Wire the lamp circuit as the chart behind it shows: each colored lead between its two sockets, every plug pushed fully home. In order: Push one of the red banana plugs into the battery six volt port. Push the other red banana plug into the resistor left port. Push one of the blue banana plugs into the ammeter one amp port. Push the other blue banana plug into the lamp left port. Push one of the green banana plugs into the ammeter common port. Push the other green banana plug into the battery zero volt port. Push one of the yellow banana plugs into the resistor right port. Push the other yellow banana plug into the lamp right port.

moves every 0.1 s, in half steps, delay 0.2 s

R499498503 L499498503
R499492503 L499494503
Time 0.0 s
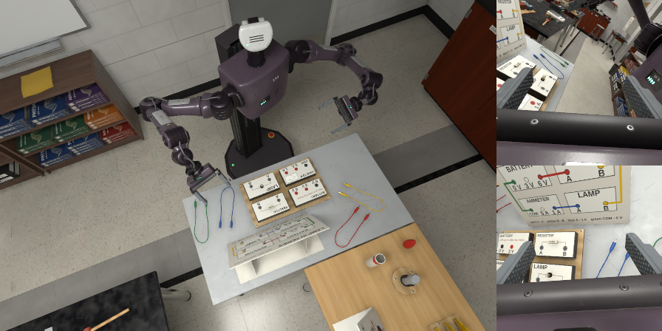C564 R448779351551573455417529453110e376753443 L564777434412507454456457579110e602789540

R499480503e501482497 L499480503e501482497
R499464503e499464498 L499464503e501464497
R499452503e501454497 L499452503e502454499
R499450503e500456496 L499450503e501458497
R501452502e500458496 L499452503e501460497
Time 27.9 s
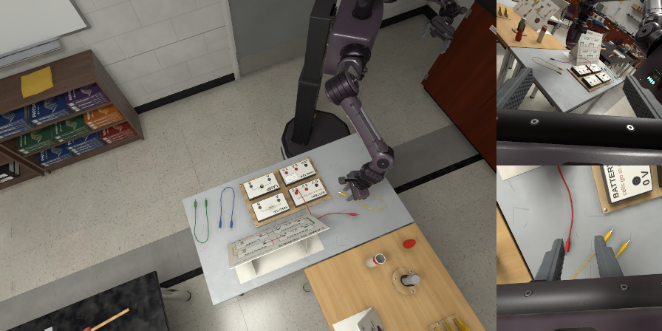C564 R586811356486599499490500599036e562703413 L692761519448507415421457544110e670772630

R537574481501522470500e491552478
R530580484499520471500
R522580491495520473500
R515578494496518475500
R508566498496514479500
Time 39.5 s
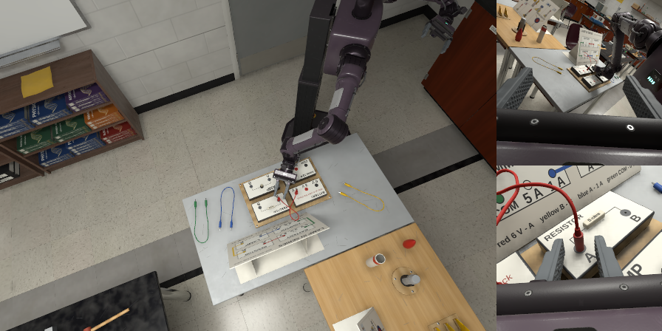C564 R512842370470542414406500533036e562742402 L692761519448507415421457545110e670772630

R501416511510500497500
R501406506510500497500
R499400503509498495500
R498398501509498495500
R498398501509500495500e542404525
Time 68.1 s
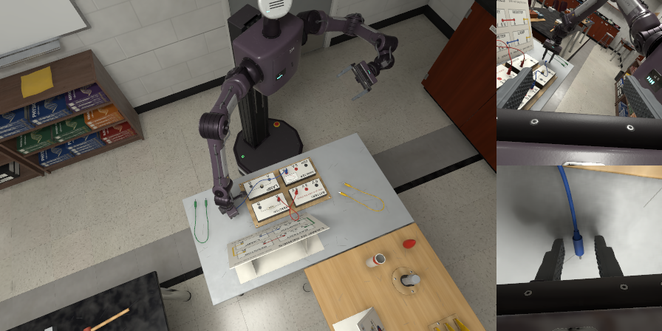C564 R452855355505600503554500416036e451720396 L586761464417507445448457574110e613772574

R499498503
hold
R499498503500498500464
R498500501
R496500500
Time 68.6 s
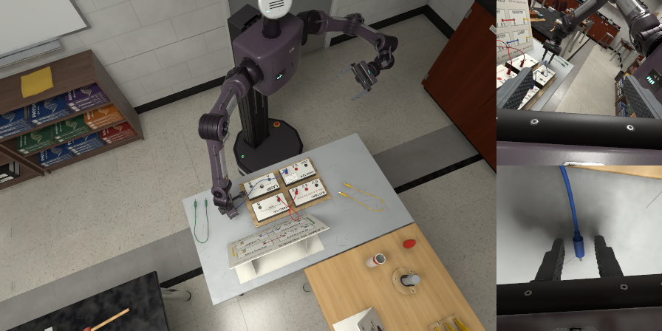C564 R452856355506600504555500416036e451721396 L586761464417507445448457574110e613772574

hold
R498496501
R502484504
R505472504499502498500
R505462509504510491500
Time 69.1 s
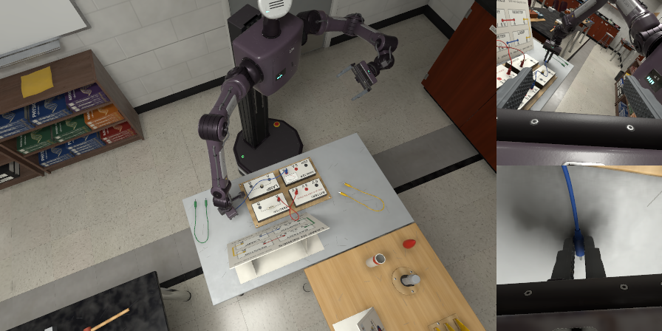C564 R452855355506600504555500416011e451720396 L586761464417507445448457574110e613772574

R503458514511520483500
R502456521513524477500
R504458529511524474500
R509460538511524474500
R510460546510522475500
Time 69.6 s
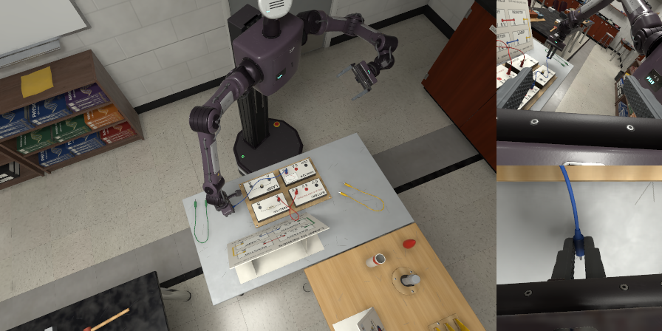C564 R453844359523597509540499408011e442714402 L586761464417507445448457574110e613772574

R513462552508522476500
R515464555507524474500
R519466558506524472500
R522468561506524472500
R525472561504522473500
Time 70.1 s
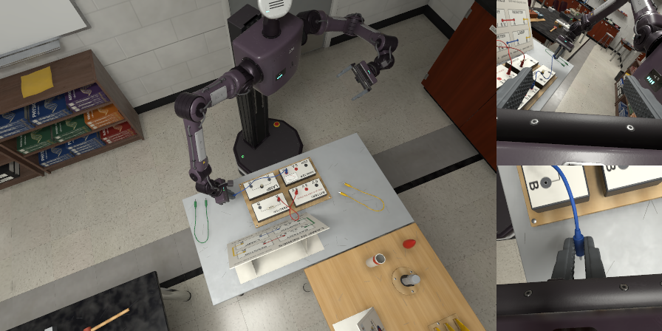C564 R457835373548587508518499402011e431707412 L586761464417507445448457574110e613772573

R528476560502522474500
R533478560501524472500
R536482556500524473500
R540486551498522474500
R544490547497522472500
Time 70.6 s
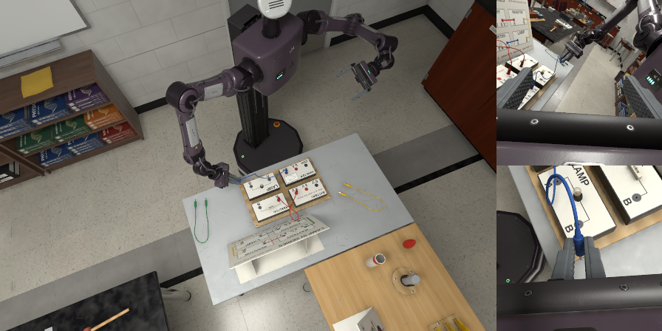C564 R465828389569573496495500400011e424705419 L586761464417507445448457574110e613772573

R549494542497524472500
R554498535495524473500
R558504526493524474500
R563510517492524475500
R568514505492522475500
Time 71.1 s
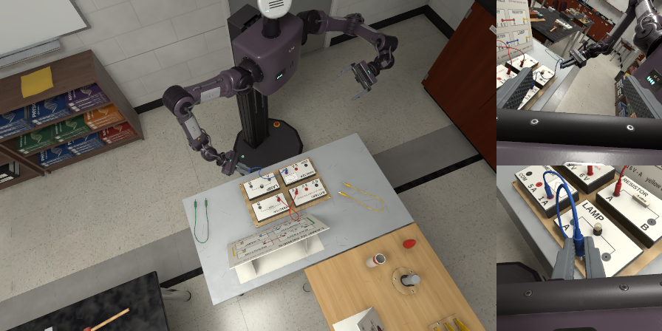C564 R479828399582553477473500404011e419715418 L586761464417507445448457574110e613772573

R570518496492522475500
R562520489492520480500
R551518485493516486500
R540514486493512490500
R532510488494508492500
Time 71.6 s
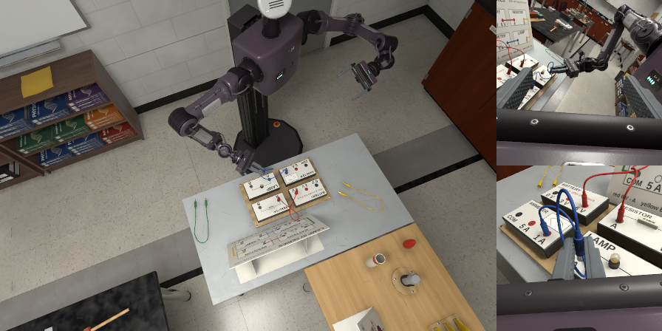C564 R498833396584532457454500411011e418740412 L586761464417507445448457574110e613772573

R517506494497504495500
hold
R499498503
hold
R499502503
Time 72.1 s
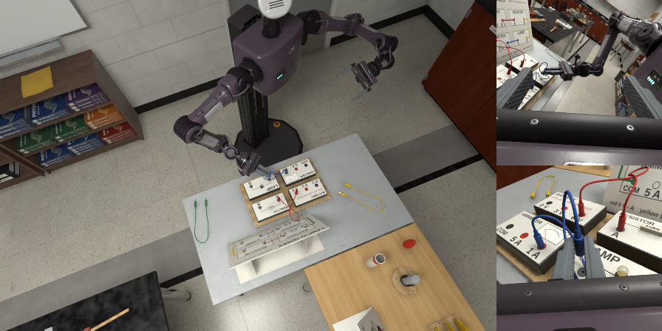C564 R501834395584529454452500413011e420746411 L586761464417507445448457574110e613772573

R496512505498500496500
R490522507495500491500
R491524505
R496522502
R500518500
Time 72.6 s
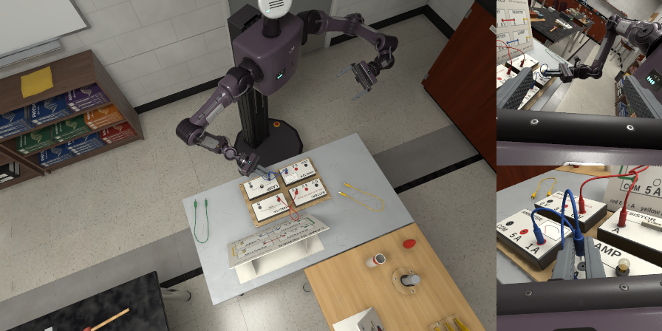C564 R500838396585525453452500412011e421753411 L586761464417507445448457574110e613772573

R501514502
R499508503
hold
hold
hold
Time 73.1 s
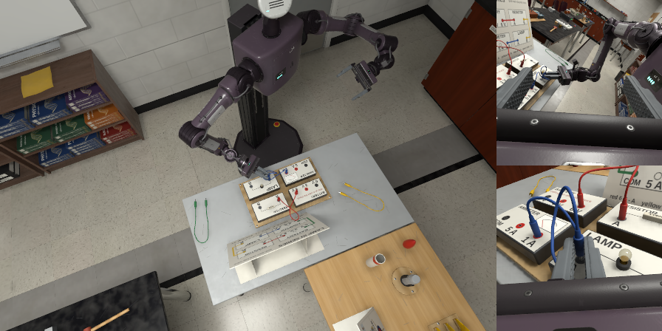C564 R500841395585524453451500413011e422756411 L586761464417507445448457574110e613772573

R497514504
R496522505
R494522505
R494518505
hold
R496516505
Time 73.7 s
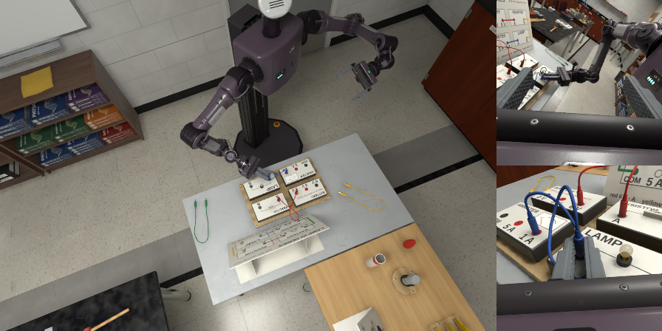C564 R500843395585522453451500413011e423759411 L586761464417507445448457574110e613772573

hold
R496514505
R497508504
R497504504
R497502504
hold
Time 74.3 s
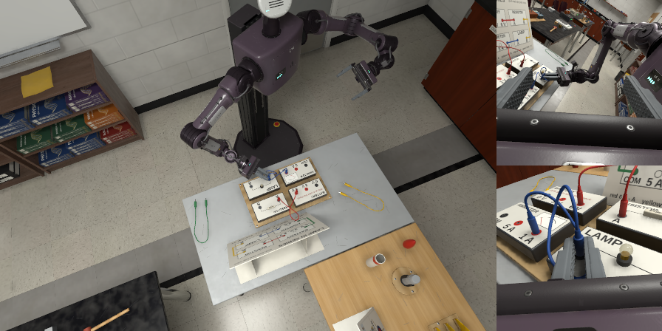C564 R500843395585523453451500413011e423758411 L586761464417507445448457574110e613772573

hold
R497504504505500509500
R499506503507500514500
R497512504505500511500
R497518504
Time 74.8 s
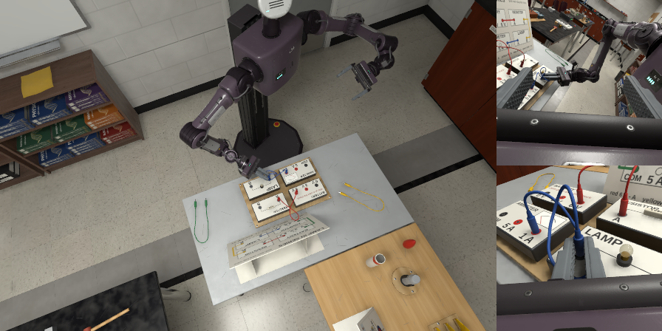C564 R500843395584528453451500413011e422755410 L586761464417507445448457574110e613772573

R494520505499500498500
R492516506495498491500
R492510506494498488500
R490510507495500489500
R494510505501500502500
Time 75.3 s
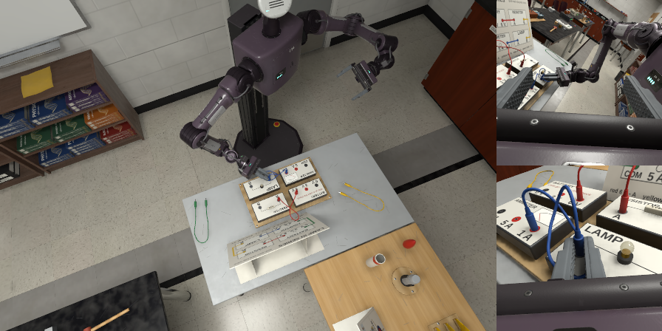C564 R500844395585522453452499412011e424761411 L586761464417507445448457574110e613772573

R496510505506500512500
R496508505508500512500
R496504505
R496498505
R496494505
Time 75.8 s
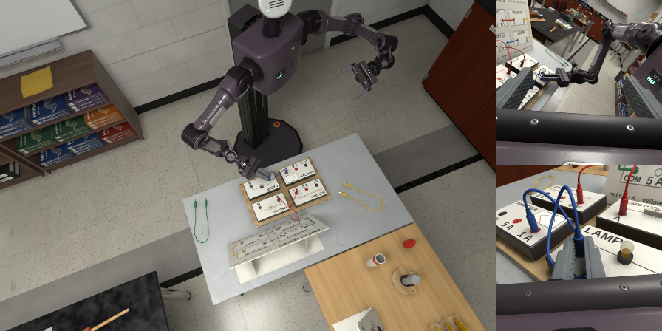C564 R500844395585523452451500413011e423760411 L586761464417507445448457574110e613772573

R496492505
hold
hold
R495500507
R495504507
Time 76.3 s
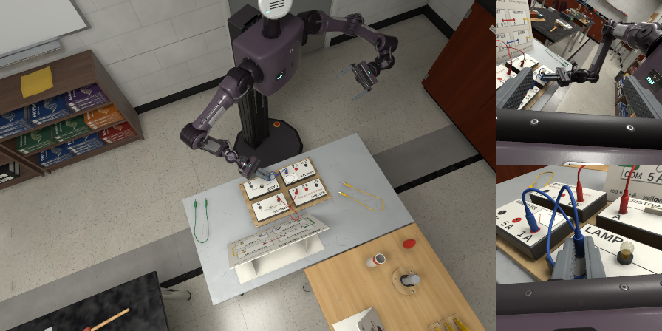C564 R500844395585525453451500413011e423758411 L586761464417507445448457574110e613772574

R494506505
hold
R496504505
R496502505
hold
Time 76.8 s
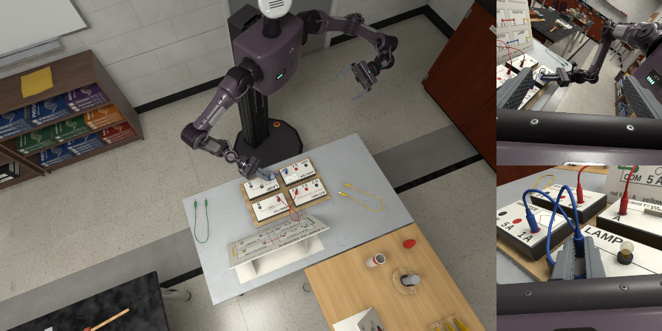C564 R500844395585523453451500413011e423760411 L586761464417507445448457574110e613772573

hold
hold
R496500505501500502525
hold
hold
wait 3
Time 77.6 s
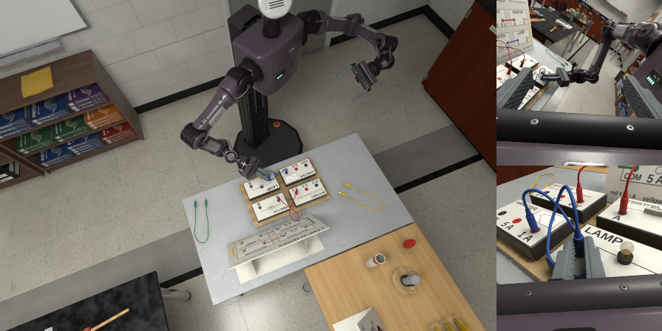C564 R500844395585524453451500413027e423759411 L586761464417507445448457574110e613772573

R499500503
hold
R492496506
R480492513
R473480514502500504500
R477460507504500507500
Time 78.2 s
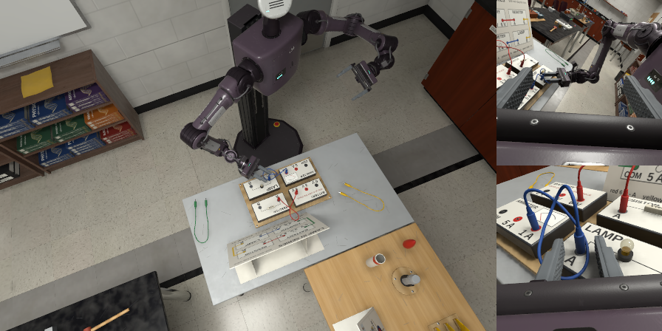C564 R499844396585524453451500413036e422758411 L586761464417507445448457574110e613772573

R485438492505500509500
R491422478505500509500
R494416467505500511500
R498414461505500511500
R501414454505500509500
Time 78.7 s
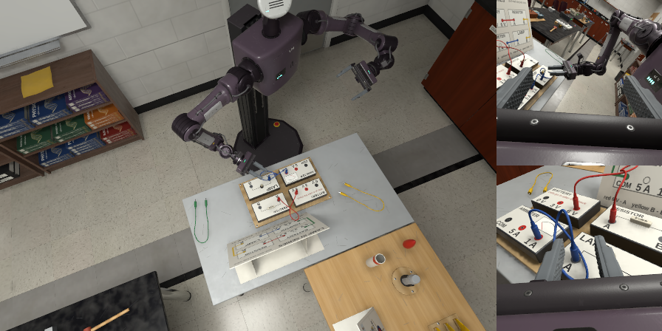C564 R494829394582533453451500413036e418733413 L586761464417507445448457574110e613772573

R503416449506500508500
R503418445507500510500
R505420444505500511500
R508420442505500511500e523420544
R510422441505500511500e526432541
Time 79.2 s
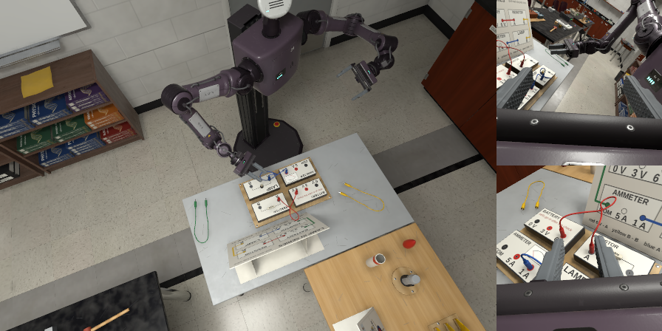C564 R494807380578543455451500413036e420704426 L586761464417507445448457574110e613772573

R507432440506502512500e525446535
R507448444508502516500
R506464459508502516500
R502484483
R499496498
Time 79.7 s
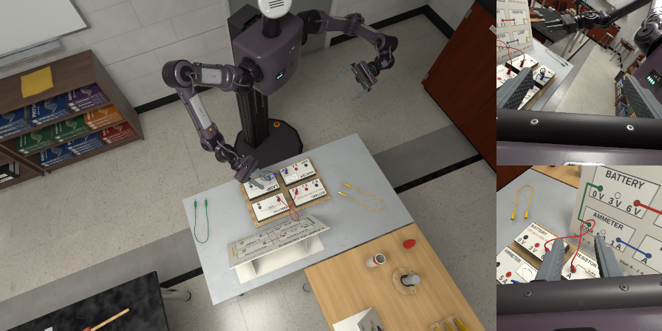C564 R497789364572556458450500413036e426690434 L586761464417507445448457574110e613772573

hold
hold
hold
hold
R499500503
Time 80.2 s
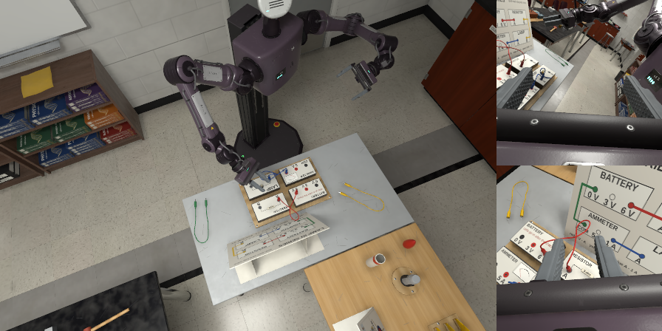C564 R497788362570558458449500414036e427689434 L586761464417507445448457574110e613772573

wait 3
B499496498
B496486494
B492473489
B489460483
B487451479
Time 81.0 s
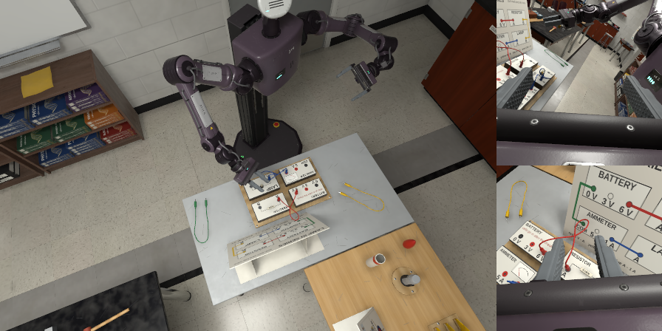C564 R493788361570558457448499414036e420689432 L583761462416506446449457575110e608772569

B486448478
B486451480
B488459483
B491470487
B496484493
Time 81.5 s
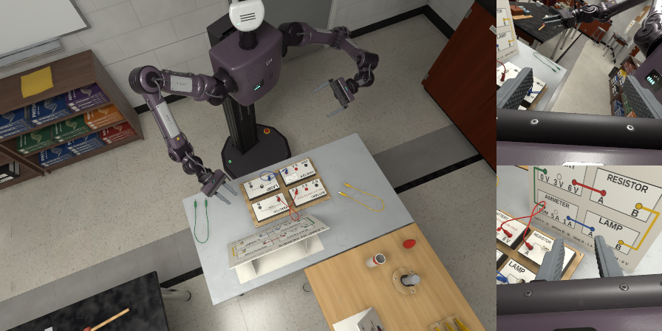C564 R455789347567557453442500419036e390689426 L552761441412507453454457578110e588772547

B499492497
B498488494
B496474489
B494461483
B492452480
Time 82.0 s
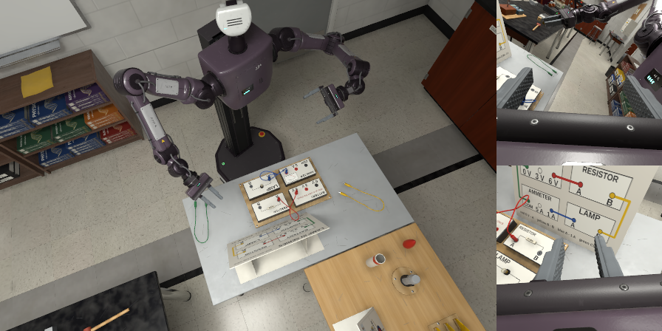C564 R445788345565558450440499420036e379689423 L545762435411506455457457580110e581772538

B491448478
B492450479
B493457482
B494468487
B497481492
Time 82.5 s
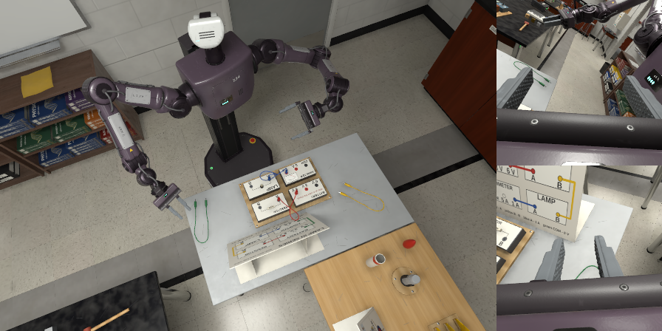C564 R407789333561557446434500425036e350689417 L513761415408508462463457582110e560772516

B499492496
B500490495
B499478490
B498463485
B498453481
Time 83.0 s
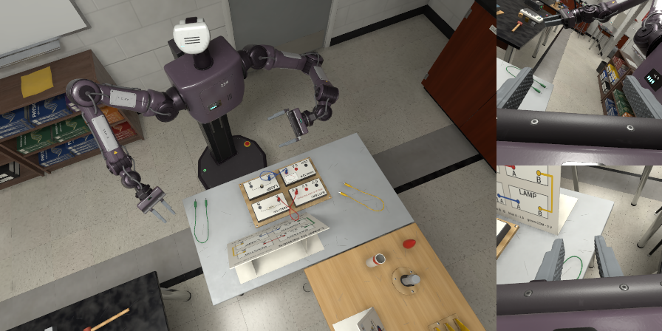C564 R395788330559558443431499427036e340689415 L504761409406506465466457584110e553772508

B497448478
B497448478
B498454481
B498465485
B499478490
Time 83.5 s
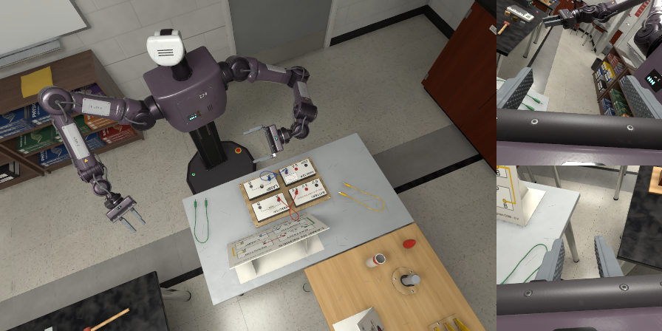C564 R359789320555557440426500433036e312689409 L474761391404507472472457586110e531772486

B500490496
B500491496
R504498503500500500500 B501481492
B502467486
B503456481
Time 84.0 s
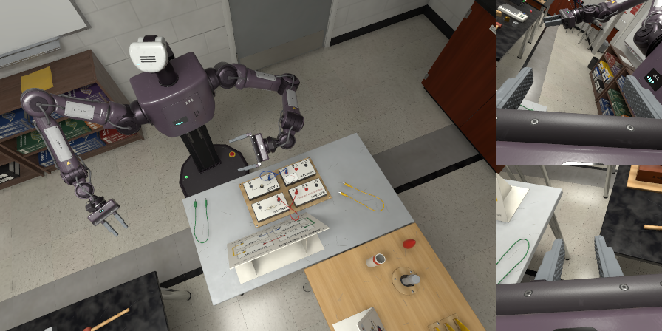C564 R348788318553558438424499435036e301689408 L465761385403506475475457587110e523772478

B503449478
B503448478
B503452480
B502461484
B501473489
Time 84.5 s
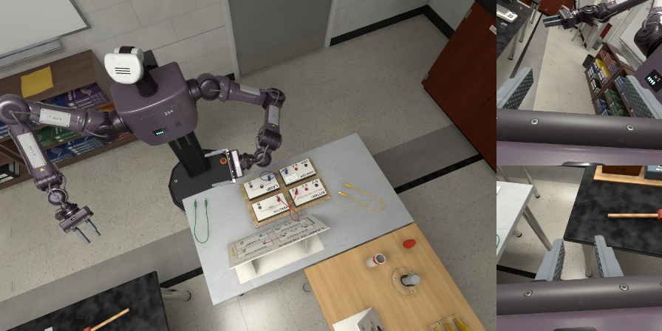C564 R313789308549557434419500441036e274689403 L434761367402507483481457588110e501772455

B501487494
hold
hold
hold
hold
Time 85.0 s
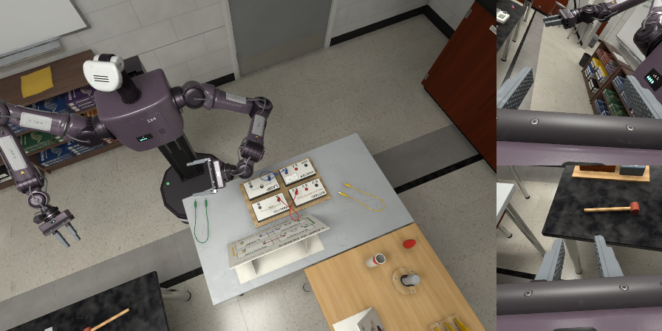C564 R301788307547557433418500443036e267689402 L424761361401507485484457589110e495772450

hold
hold
hold
hold
L507488487509496491460
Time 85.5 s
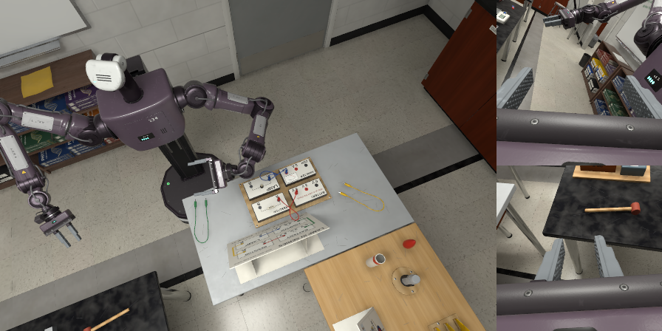C564 R300789307547557433418500443036e267689402 L424761361401507485484457589110e495772449

L511480469519492479460
L510482463523490475460
L506492468523490475500e508460451
L503502471523490475460e508456458
L502512474523488475460e507456461
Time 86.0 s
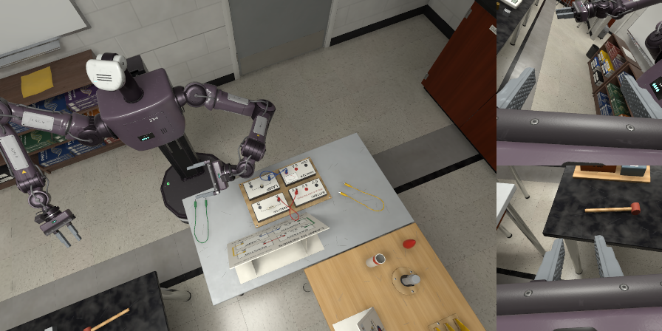C564 R301789306547558433418500443036e267689402 L426758355404523482472449581090e496765439

L499522476523488475467e503458462
L498530479523490475500e500458462
L494538480523490475500e498462461
L492544484523490475500e494468463
L489550488523490475500e492466468
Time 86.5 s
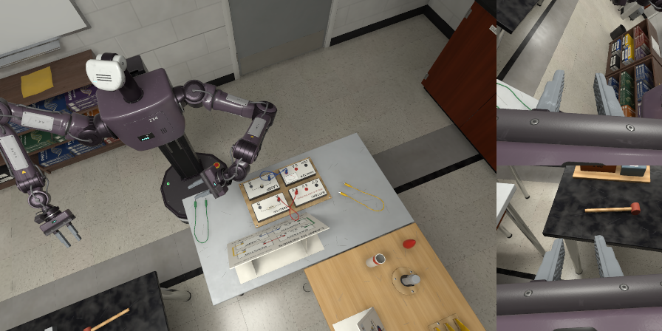C564 R301789307547557433418500443036e267689402 L426764347415549481452441565035e497754429

L488554490523488475500e492464468
L486560494522488473500e489468465
L485566497522490473500e486466460
L484570499521490476500e486466460
Re498502496 L482572500521490476500e481468458
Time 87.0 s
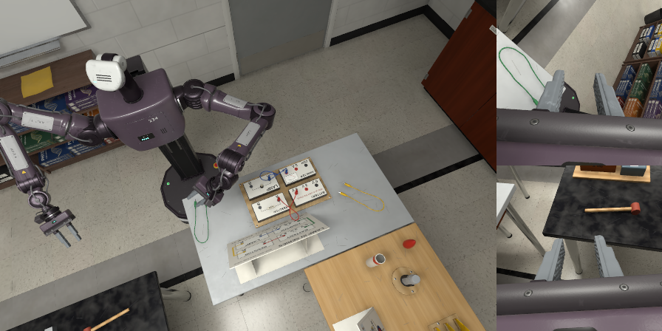C564 R301789307547557433418500443036e267689402 L422779344432572487432443546035e495744420

L480576506523490475500e475472452
L480578510523490475500e470472450
L480576513523490475500e466474448
L479578515523490475500e462486443
L480578517523490475500e456494441
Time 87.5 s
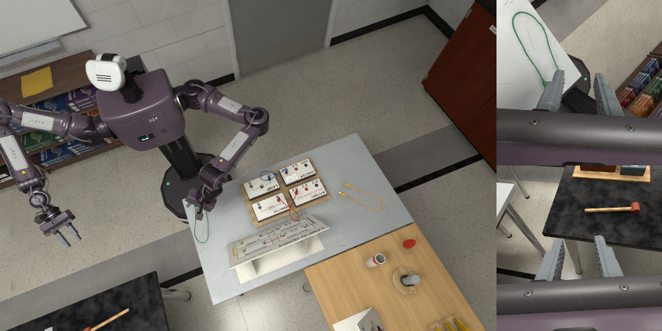C564 R301789306547557433418500443036e267690402 L417801344451587500416453527035e488737407

L480578522523490475500e447500442
L480578526523490475500e441500443
L479574529521490476500e439500446
L478572532521488476500e435502448
L480570535521488476500e432510452
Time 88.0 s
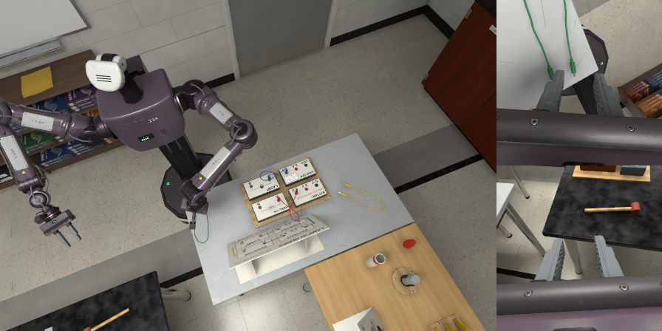C564 R301789306547558433418500443036e267689402 L411822349473595517405471510035e473736392

L482564539521490476500e428516456
L483560540521492476500e424516458
L484550540520492478500e429520467
L488538533516492483500
L493520522509496491500
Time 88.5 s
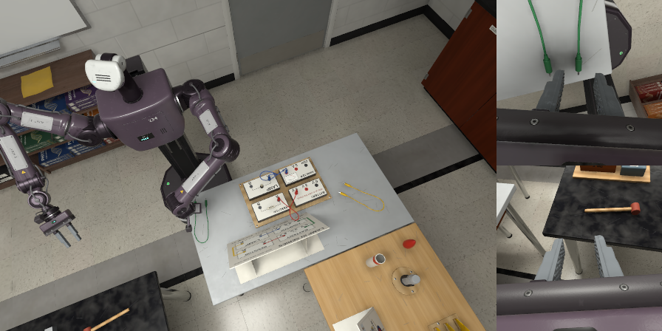C564 R301789307547558433418500443036e267689402 L405841359492593535400493496035e454740381

hold
hold
L501498502500500500500
hold
hold
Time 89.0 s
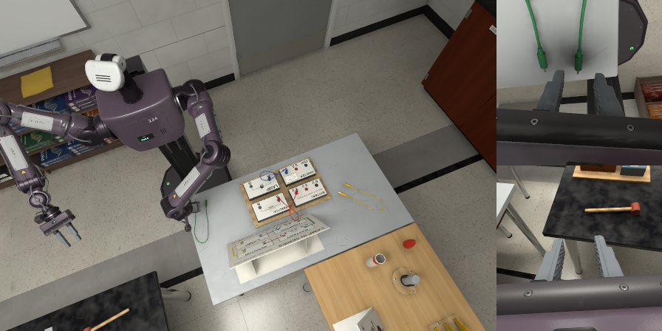C564 R301789307547557433418500443036e267689402 L404845362497591541400500493035e451742379

hold
hold
L503498505
hold
L502500504
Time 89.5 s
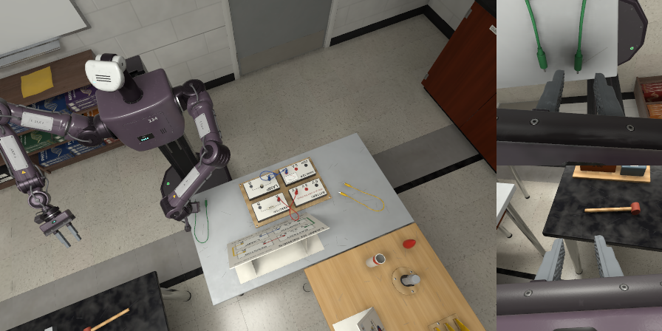C564 R301789307547557433418500443036e267689402 L404845362497591541400500493035e451742379

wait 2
L502498504
L502508508
L501524515499498498500
L500534518499496498500
L499536516
